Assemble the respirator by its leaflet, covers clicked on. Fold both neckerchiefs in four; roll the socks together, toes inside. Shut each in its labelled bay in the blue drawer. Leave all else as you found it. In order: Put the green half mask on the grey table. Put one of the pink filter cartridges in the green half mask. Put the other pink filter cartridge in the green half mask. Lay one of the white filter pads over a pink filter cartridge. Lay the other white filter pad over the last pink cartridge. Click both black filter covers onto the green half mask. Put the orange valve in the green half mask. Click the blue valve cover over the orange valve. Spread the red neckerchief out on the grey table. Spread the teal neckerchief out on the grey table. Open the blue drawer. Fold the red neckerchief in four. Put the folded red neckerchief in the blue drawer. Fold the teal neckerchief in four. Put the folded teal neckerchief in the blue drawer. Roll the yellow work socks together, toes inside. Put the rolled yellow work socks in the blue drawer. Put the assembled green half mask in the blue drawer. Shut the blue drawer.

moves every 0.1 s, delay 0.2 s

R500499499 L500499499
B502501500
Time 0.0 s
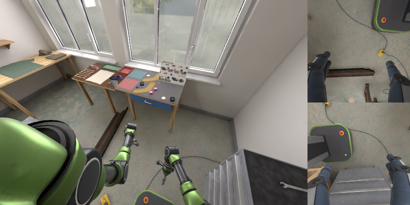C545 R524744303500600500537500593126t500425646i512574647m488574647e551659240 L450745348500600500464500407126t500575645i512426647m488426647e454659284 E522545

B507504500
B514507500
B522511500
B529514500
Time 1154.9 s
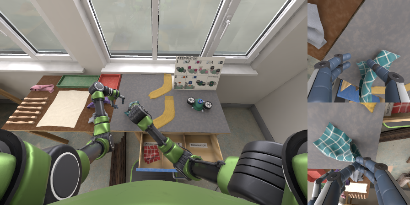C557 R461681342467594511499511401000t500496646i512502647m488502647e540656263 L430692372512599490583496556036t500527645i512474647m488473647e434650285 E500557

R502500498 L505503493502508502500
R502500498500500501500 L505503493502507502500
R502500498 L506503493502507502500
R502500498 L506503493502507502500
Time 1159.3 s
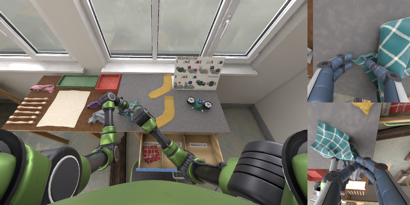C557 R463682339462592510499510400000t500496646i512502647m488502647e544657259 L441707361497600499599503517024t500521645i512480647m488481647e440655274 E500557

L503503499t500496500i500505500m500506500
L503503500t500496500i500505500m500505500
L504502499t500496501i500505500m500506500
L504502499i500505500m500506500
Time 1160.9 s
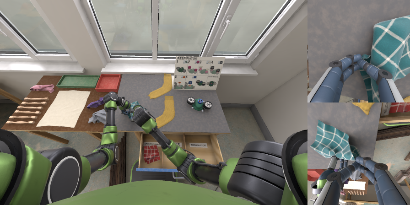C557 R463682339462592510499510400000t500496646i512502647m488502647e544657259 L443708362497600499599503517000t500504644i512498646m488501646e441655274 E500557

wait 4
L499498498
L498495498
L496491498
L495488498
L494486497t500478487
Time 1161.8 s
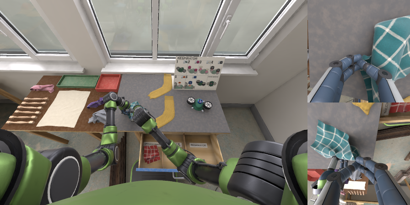C557 R463682339462592510499510400000t500496646i512502647m488502647e544657259 L443707362497600499599504517000t500504643i512498646m488501646e440655274 E500557

L492485497
L491485496500498499500
L489486496500497498500
L489488495499495498500
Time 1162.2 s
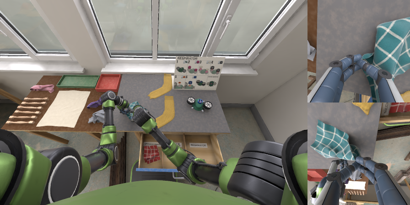C557 R463682339462592510499510400000t500496646i512502647m488502647e544657259 L440702361497600499598503517000t500503643i512498646m488502646e440655274 E500557

L488488495499495497500
L488488495499495497500
L488488496499495497500
L489489496500495498500
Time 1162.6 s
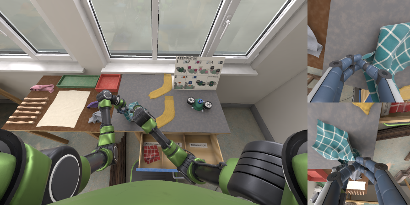C557 R463682339462592510499510400000t500496646i512502647m488502647e544657259 L436698359500600498597500523000t500503643i512498646m488502646e439655273 E500557

L490491496500496498500
L492493496500497499500
L494494497499497499500
hold
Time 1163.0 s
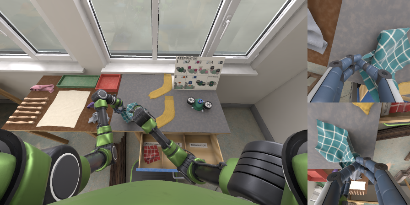C557 R463682339462592510499510400000t500496646i512502647m488502647e544657259 L433695358503600498596498527000t500503643i512498646m488502646e438655273 E500557

hold
hold
hold
hold
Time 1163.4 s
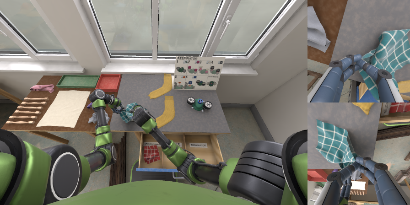C557 R463682339462592510499510400000t500496646i512502647m488502647e544657259 L431694358504600497596497529000t500503643i512498646m488502646e437655273 E500557

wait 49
R502497500 L500495498501499499500
R504494500501500499500 L498490497501497499500
R506490501501500498500 L497484496502495499500
R507487500501500497500 L496481495502494499500
R508486501501501497500 L496479494502493499500
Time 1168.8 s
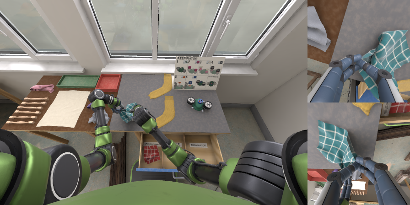C557 R464681339463592510499511401000t500496646i512502647m488502647e544657259 L431692357505600498595496532000t500503643i512498646m488502646e437655272 E500557

R508485501501501497500 L495477494501492499500
R508484501501500497500 L495476494501492498500
R508484501501500497500 L495476494502492498500
R508484501501500497500 L496477494502493498500t500479487
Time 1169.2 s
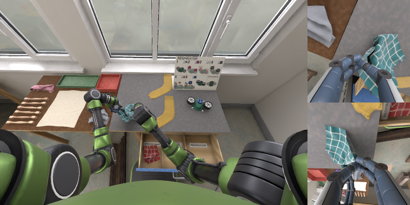C557 R466676340466593511499512401000t500496646i512502647m488502647e543657260 L429684356506600501591494540000t500503643i512498646m488502646e437655271 E500557

R508484501501501497500 L496477494502493499500
R508484501501501497500 L495476494502492499500
R508484501501500497500 L495476494502492499500
R507484501502500497500 L496477494502492498500
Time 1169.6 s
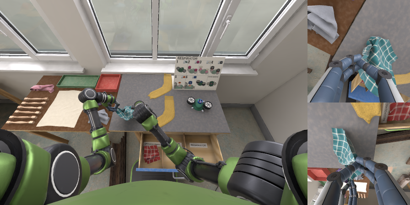C557 R469670341470595513498513401000t500496646i512502647m488502647e542656262 L427675354508600505587491549000t500503643i512498646m488502646e437656269 E500557

R506484500502500497500 L497478493502493498500
R505482499 L497479492501493499500
R504482498502500498500 L497479491501493499500
R503481498 L498480492502493499500
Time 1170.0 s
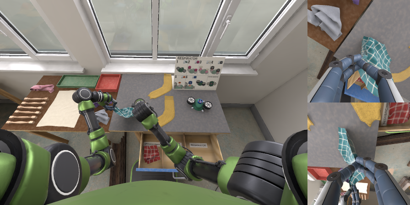C557 R471666341473595514499515401000t500496646i512502647m488502647e541656263 L426669352510599507583488555000t500503643i512498646m488502646e436656268 E500557

R503481498502501498500 L498480492502493499500
R503481498502501499500 L498480492502493499500
R503481498502501499500 L498480491502493499500
R503482498502500499500 L498480491502493499500
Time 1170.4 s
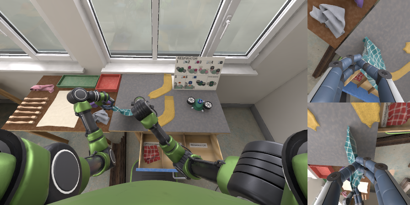C557 R472659341475595517499517401000t500496646i512502647m488502647e539655264 L425662350510599510578486561000t500503643i512498646m488502646e436656268 E500557

R503482498502500498500 L498480491502494499500
R503481498502500498500 L498480491501494499500
R503481498502500498500 L498480491501493499500
R503481497502500499500 L498480491502493499500
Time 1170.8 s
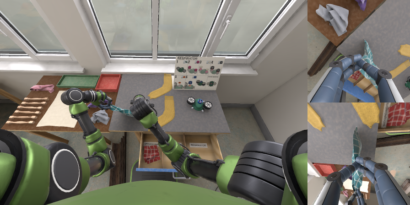C557 R473653341476595519499519402000t500496646i512502647m488502647e537655266 L424656347511599513572483567000t500503643i512498646m488502646e436656267 E500557

R503481497502500499500 L498480491502493499500
R503481498502500499500 L498480491502493499500
R503482498502500499500 L498481492501493499500
R503483498502501499500 L498482492501494499500
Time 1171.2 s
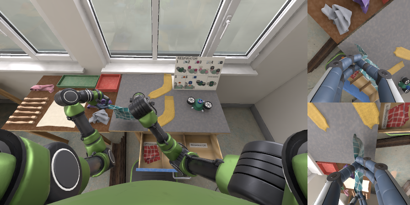C557 R473646340478595522499522402000t500496646i512502647m488502647e534654267 L423648344511598516566481573000t500503643i512498646m488502646e435656267 E500557

R502485498502501499500 L499484493501495500500
R502487498 L499487494501496500500
R502490498501500499500 L500489495501496500500
hold
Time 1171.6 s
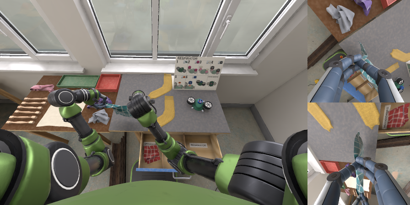C557 R474642340479595524498524403000t500496646i512502647m488502647e532653269 L422644343510598518561480576000t500503643i512498646m488502646e434656268 E500557

hold
hold
hold
hold
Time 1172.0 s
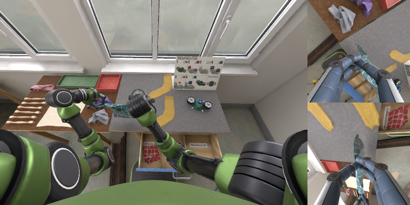C557 R474640340479595524499524403000t500496646i512502647m488502647e531653269 L422642342510598519560479578000t500503643i512498646m488502646e434656268 E500557

hold
hold
hold
hold
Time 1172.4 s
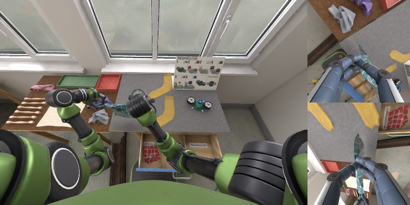C557 R474640340479595524499524403000t500496646i512502647m488502647e531653269 L422642342510598519560479577000t500503643i512498646m488502646e434656268 E500557

hold
hold
hold
hold
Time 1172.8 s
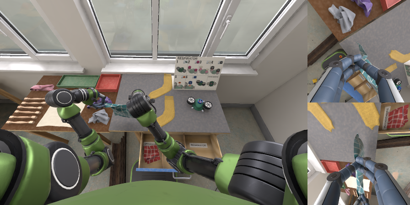C557 R474640340479595524499524403000t500496646i512502647m488502647e531653269 L422642342510598519560479577000t500503643i512498646m488502646e434656268 E500557

hold
hold
hold
hold
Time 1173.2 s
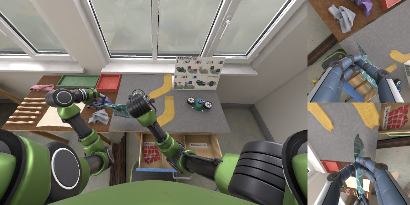C557 R474640340479595524499524403000t500496646i512502647m488502647e531653269 L422642342510598519560479577000t500503643i512498646m488502646e434656268 E500557

hold
hold
hold
hold
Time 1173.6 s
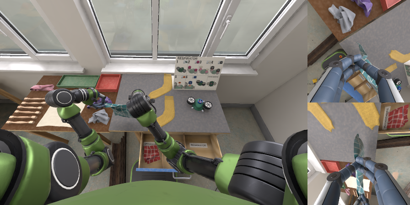C557 R474640340479595524499524403000t500496646i512502647m488502647e531653269 L422642342510598519560479577000t500503643i512498646m488502646e434656268 E500557

hold
hold
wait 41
R501499496 L501499496500498500500
R501500493 L500500492499495499500
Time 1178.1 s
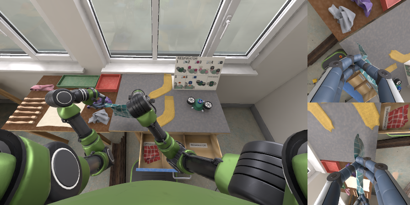C557 R474640340480595524499524403000t500496646i512502647m488501647e531653269 L422642342510598519560479577000t500503643i512498646m488502646e434656268 E500557

R500501488499500500500 L500500488497492499500
R500501485 L500501485496489499500
R500501483 L501501484495488499500
R501501482499500500500 L501502483494487498500
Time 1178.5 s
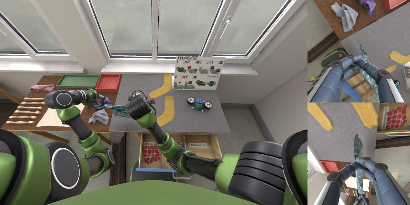C557 R474641337480595523499523403000t500496646i512502647m488501647e532653268 L421643339510598517553481582000t500503643i512498646m488502646e435656266 E500557

R501502481 L501501482494487498500
R500502482498500500500 L500501482494486498500
R500502482 L500502482494486498500
R500503482498500500500 L500503482494487498500
